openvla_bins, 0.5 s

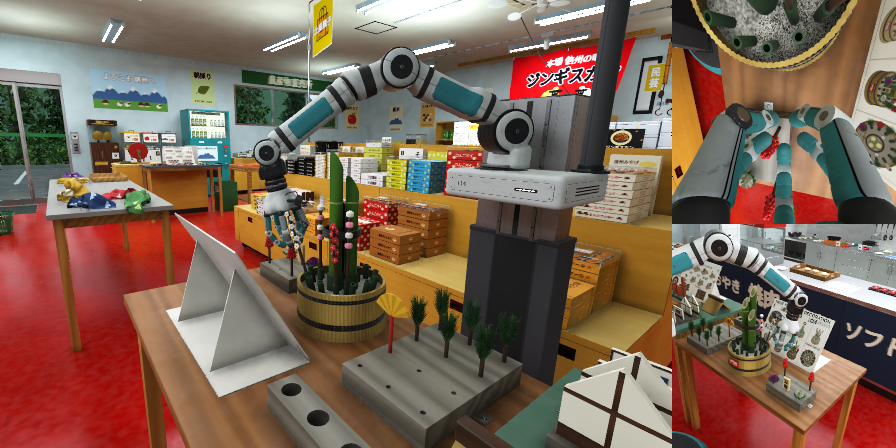R -127 47 1044, 22 95 22, -94 15 32, 31, tips 0 -23 147, 22 -7 146, 14 19 146, -14 19 146, -22 -7 146. Base. Camera 1190, 2 -98 -22

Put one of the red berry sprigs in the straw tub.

125 116 148 128 140 152 62 128 124 128 131 127 128 130 130 128 126 131 128 124 127 128 128 128 128
